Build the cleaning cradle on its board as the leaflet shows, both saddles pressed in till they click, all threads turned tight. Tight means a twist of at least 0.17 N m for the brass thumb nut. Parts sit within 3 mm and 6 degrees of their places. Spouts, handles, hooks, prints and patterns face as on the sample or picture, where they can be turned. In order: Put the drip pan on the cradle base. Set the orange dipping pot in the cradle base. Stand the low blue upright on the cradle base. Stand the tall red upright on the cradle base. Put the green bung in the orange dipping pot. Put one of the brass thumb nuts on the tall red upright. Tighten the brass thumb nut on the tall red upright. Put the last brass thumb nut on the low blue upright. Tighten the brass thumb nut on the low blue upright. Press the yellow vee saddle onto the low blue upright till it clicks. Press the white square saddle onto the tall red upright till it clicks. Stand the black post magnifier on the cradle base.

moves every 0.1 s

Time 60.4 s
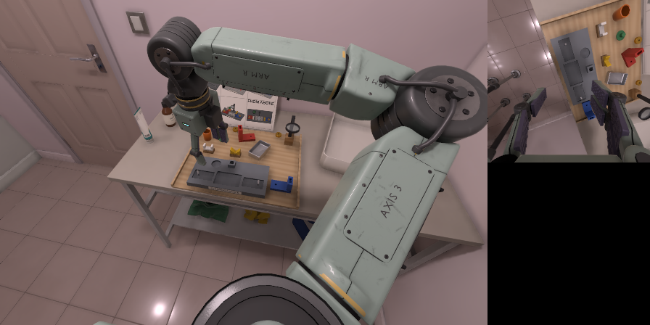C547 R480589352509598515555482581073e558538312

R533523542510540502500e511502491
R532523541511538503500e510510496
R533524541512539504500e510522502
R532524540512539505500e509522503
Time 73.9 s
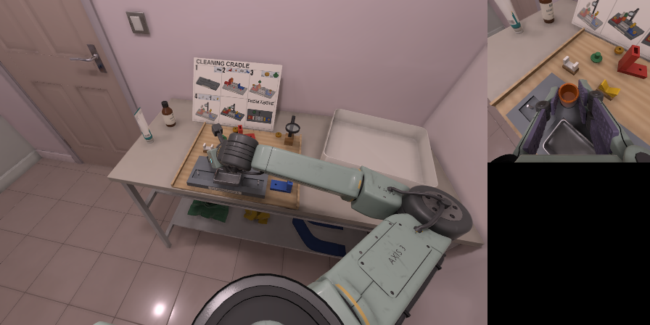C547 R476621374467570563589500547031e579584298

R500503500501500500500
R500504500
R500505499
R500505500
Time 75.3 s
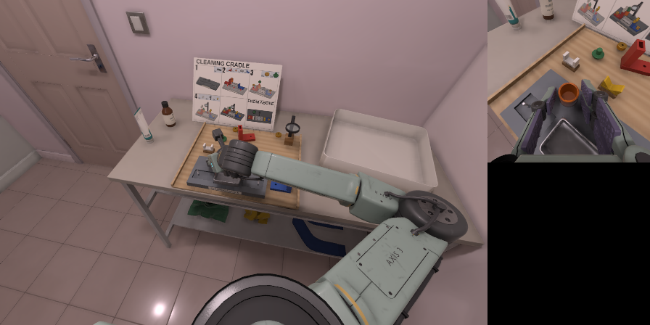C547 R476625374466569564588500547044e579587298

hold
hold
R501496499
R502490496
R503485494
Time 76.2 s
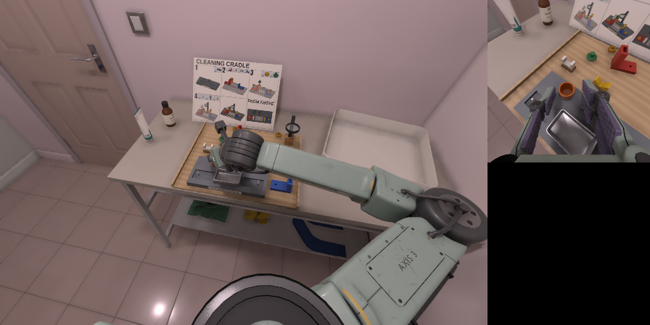C547 R479616370468571563590501544044e582580294

R528490491483523507500
R530495490479531508510
R531497490478535508500
R531498490480537507500
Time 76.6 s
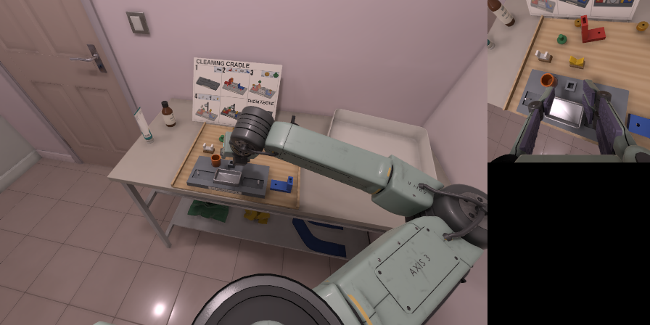C547 R491612366481583553598518507047e583575294

R532499490481539505500
R532500491483540503500
R532501491485541501500
R532502490487542499500
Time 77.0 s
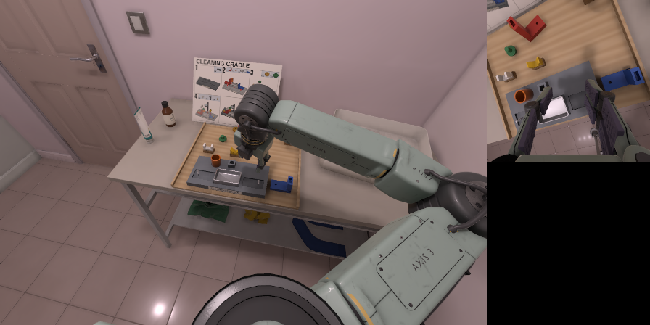C547 R505612362500594535583520448054e582569295

R532502490489542497500e496474503
R532503490491542495500e494463501
R532504491493542493500e491454500
R532505491494541492500e490462501
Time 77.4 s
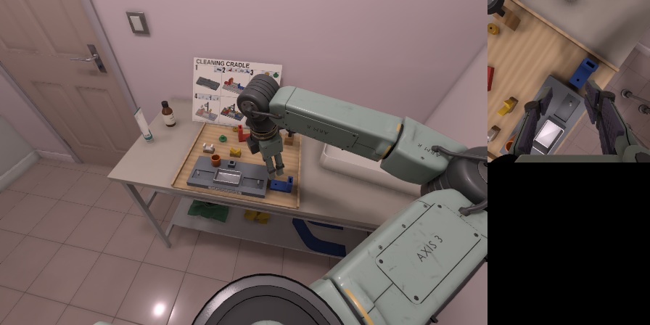C547 R520613357522597512530504405054e579555296

R531506491496540490500
R526509492498532491500
R519511494499522492500
R511510497500512495500
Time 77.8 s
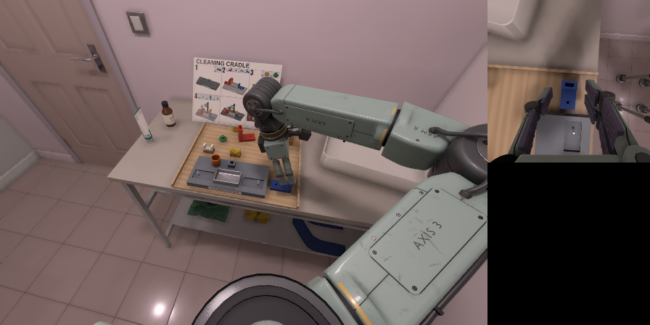C547 R531617354535593494484500401054e576549297

R505505499500505498500
hold
hold
hold
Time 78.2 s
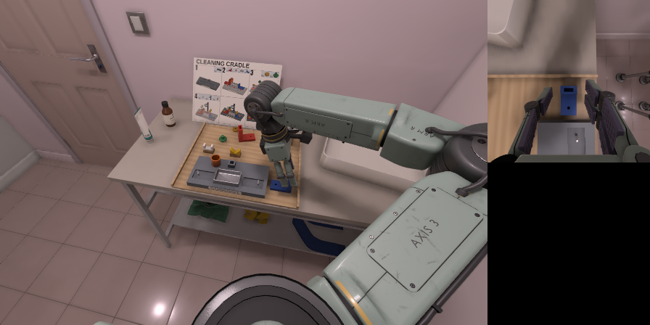C547 R533618353537593492479500402054e576549298

R500508500500500500500
R501516500
R503518500
R503516499
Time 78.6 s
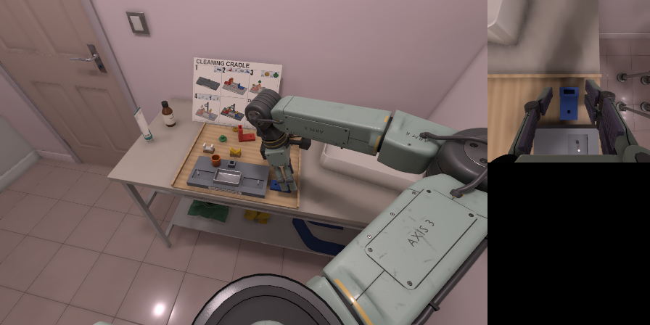C547 R533624353537593492479500402054e577552298

R502513499
R501509500500500500470
R501506500
R501504500
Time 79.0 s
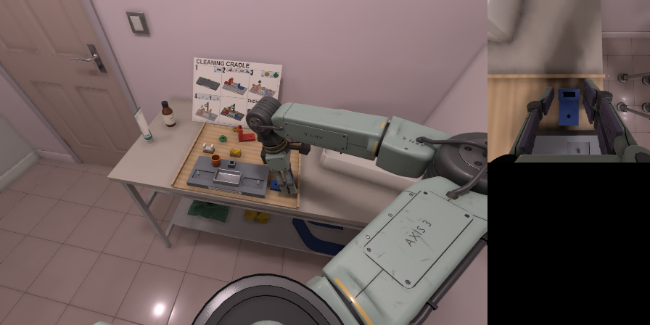C547 R534628353537593492479500402045e577554298

hold
hold
hold
hold
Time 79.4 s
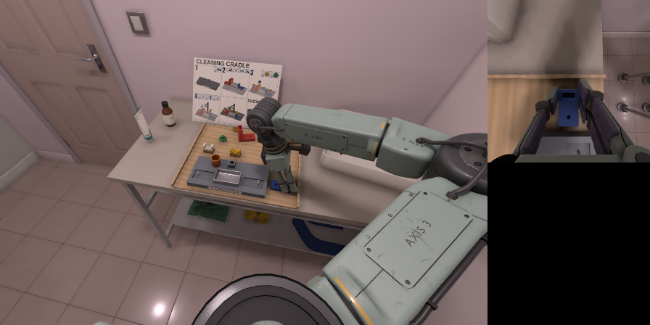C547 R534628353537593492479500402031e577554298

hold
hold
R500493500500499500490
R499486500500497500500
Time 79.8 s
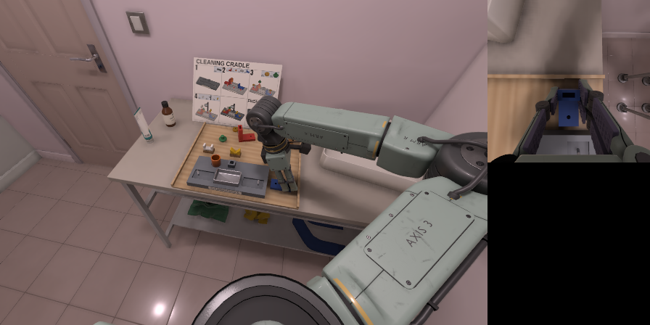C547 R534626353537593493480500402031e577553298

R497484500500488500500
R495485501500478500500
R492486502500467500500
R489487502500460500500
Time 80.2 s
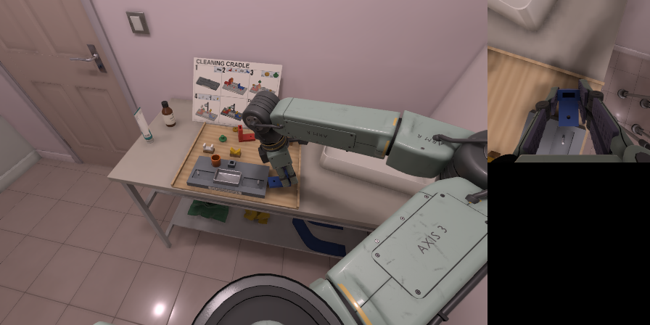C547 R531620354537593507518500402031e578549295

R487488502500456500500e511499481
R486490502500455500500
R486492503500455500500
R484493502500454500500
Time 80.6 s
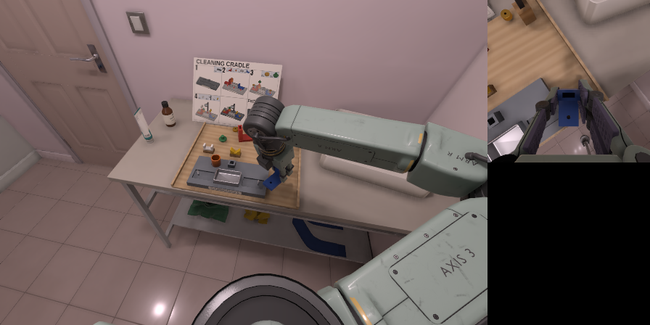C547 R525616355525593528575500434031e583549287

R484493502500455501500
R483494502500454500500
R483495502500454500500
R483496501500454500500
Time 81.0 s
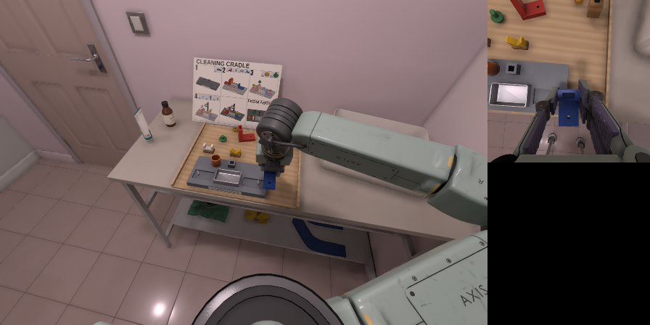C547 R518613355502593538600500496031e587554278

R482497501500454500500
R482498501500455500500
R483498501500455500500e503525502
R483499500500454500500
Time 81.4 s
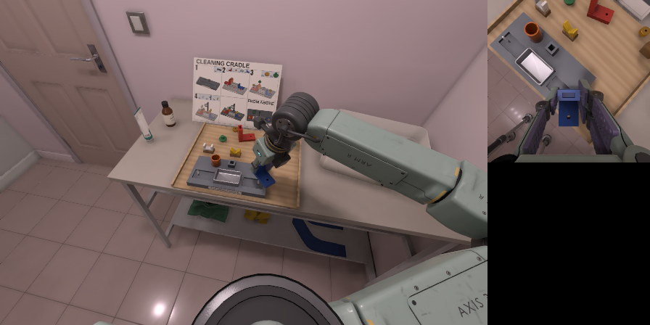C547 R510612356478593531581500558031e590563275

R482500500500454500500
R482501500500455500500
R484504500500461500500
R485507500500469500500
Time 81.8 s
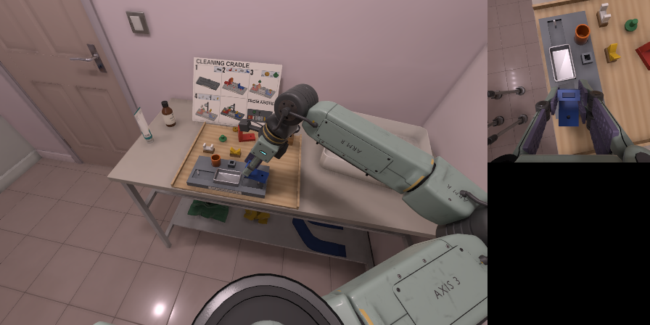C547 R504613356465592514538500592031e588571283

R490510500500480499500
R494511500500490499500
hold
R499502500
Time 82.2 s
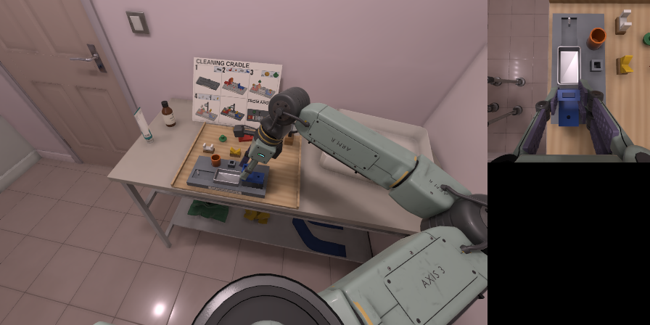C547 R501617356463593507520500598031e586574288

hold
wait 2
R501501500
R501502500
R501504500
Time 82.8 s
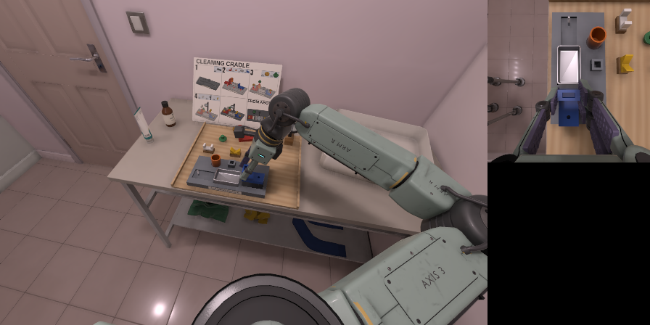C547 R501617356463593507520500598031e586574288

R500505500
R500505500
R500505500
R500506500
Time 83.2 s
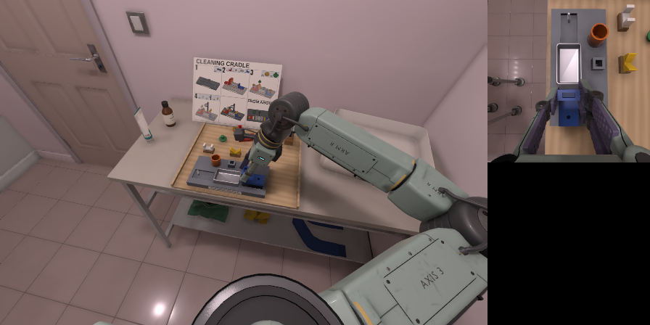C547 R501619356463593507520500598031e586575287

R500506500
R500505500
R500505500
R500505500
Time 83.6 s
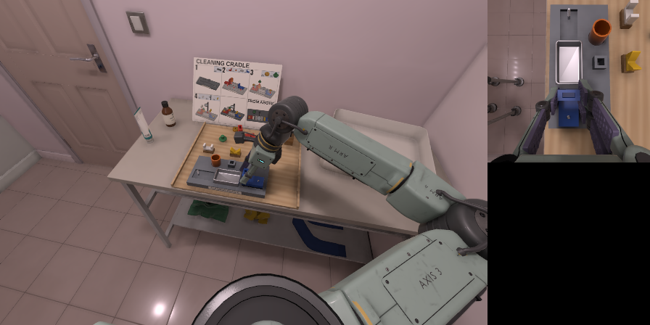C547 R501622356463593507520500598031e586577287

R500506500
R500505500
R500505500
hold
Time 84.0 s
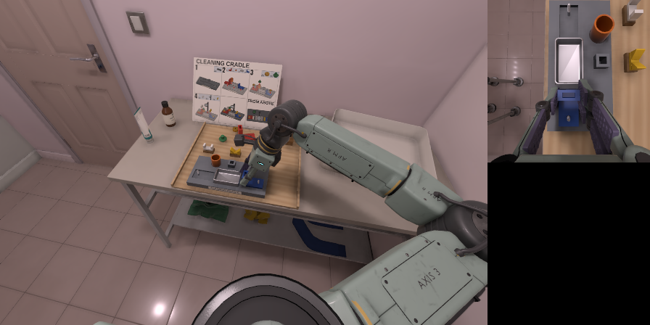C547 R501624356463593508520500598031e586578287

hold
R500500500
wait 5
R500500500500500500513
hold
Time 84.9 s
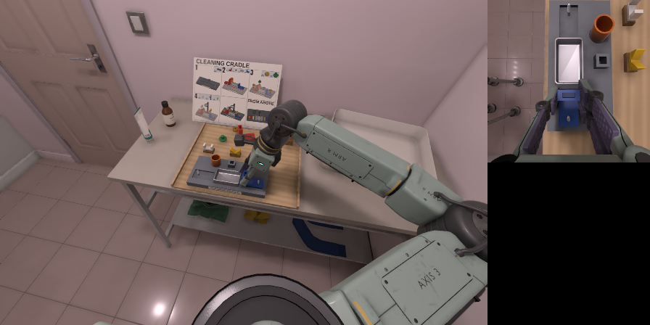C547 R501624356463593508520500598032e586578287

hold
hold
hold
hold
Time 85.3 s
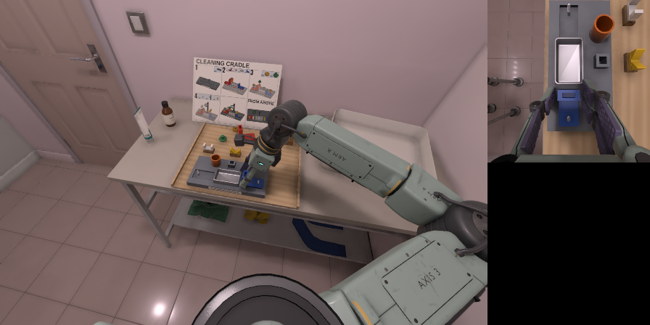C547 R501624356463593507520500598044e586578287

R501494499
R503483499
R504474501
R503470503500501500500
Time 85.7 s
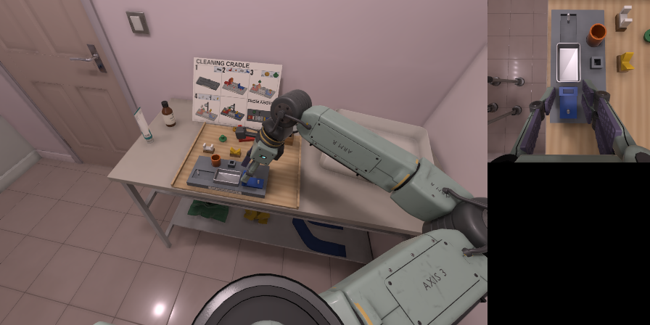C547 R502616356464593508521500598044e586575287

R500475509498506498500
R496485519495514496500
R494493525493524492510
R494497527492533489500
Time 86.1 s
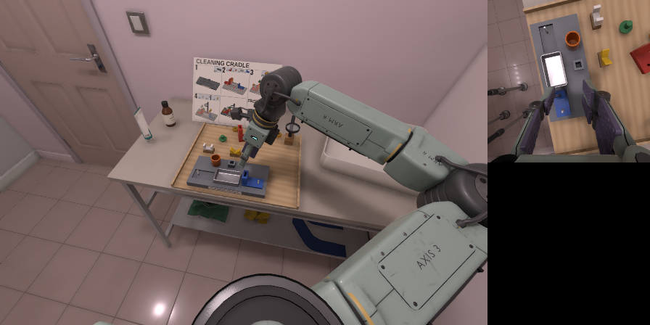C547 R501610363471595508540504592045e582564294

R494498527492539487500
R494498528494544486500
R494499527498544486500
R493499527500544487500
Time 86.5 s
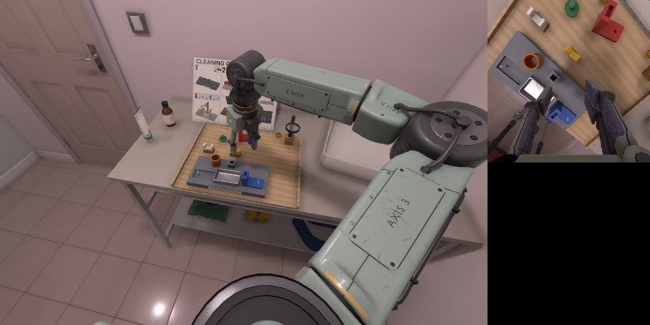C547 R498610374496600509586498552054e568548308

R493499528503545487500e461488532
R494500527506544487500e462498531
R494502526509543486500e459496528
R494501527511543486500
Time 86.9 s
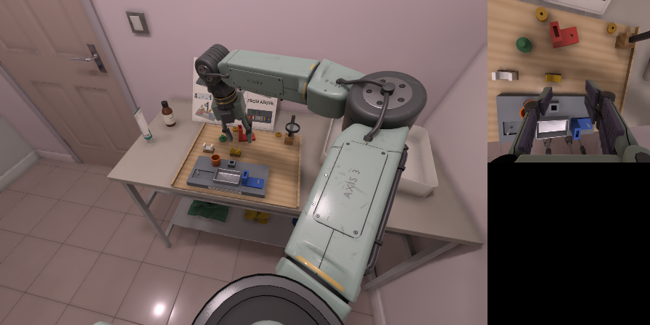C547 R495610386523597510597479488054e550544321

R494501527514542487500
R494501528517542487500
R493501526519539487500
R493502527522539486500
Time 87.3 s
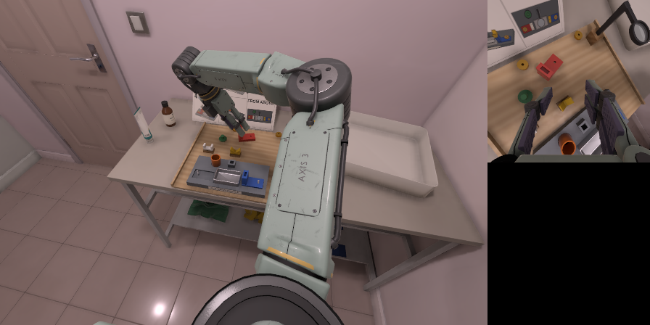C547 R493610398547588510566472430054e530543331

R494503527523536487500e448509516
R494504527524533487500
R496505524522526489500
R497508519516518492500
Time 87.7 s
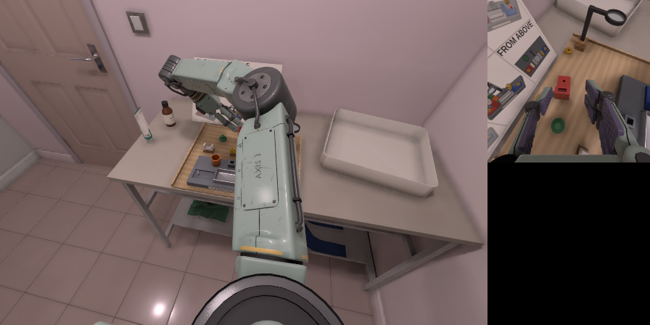C547 R490611410568573509518495402054e509549337

R500507512509509496500
hold
hold
hold
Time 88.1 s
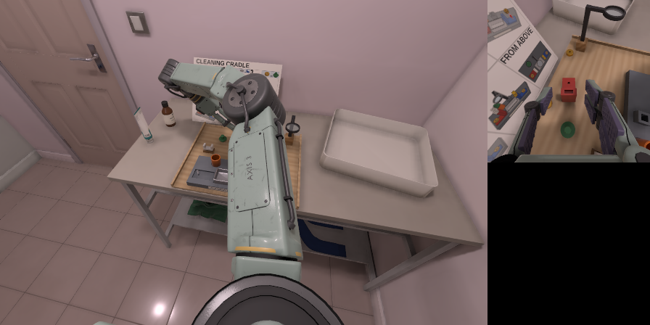C547 R490613412570571509513500401054e504553338

R503507501
R505514501
R507518501
R507517501
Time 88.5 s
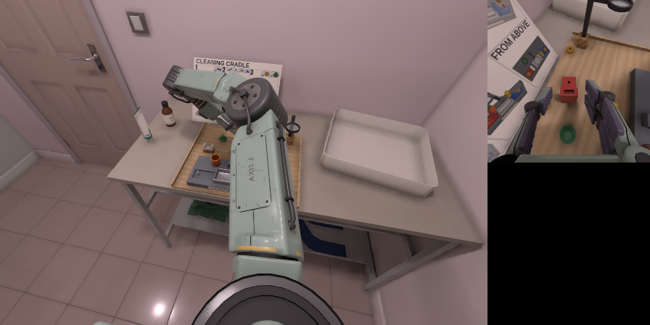C547 R492618412570571509513500401054e505555338

R507516501
R506515500
R505513500
R503509501500500500470
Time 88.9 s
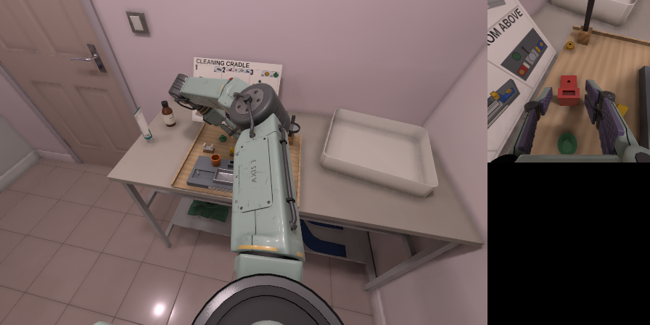C547 R495624412570571509513500401054e507558339

R502505501
R501503500
R501502500
hold
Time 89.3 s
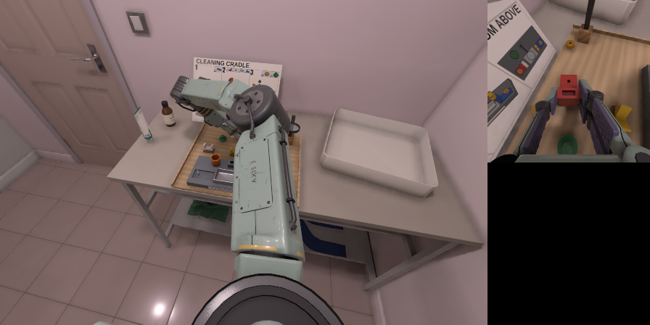C547 R495625413570571509513500401031e507558339

hold
R500492500500498500500
R500485499500496500500
R499480497500488500490
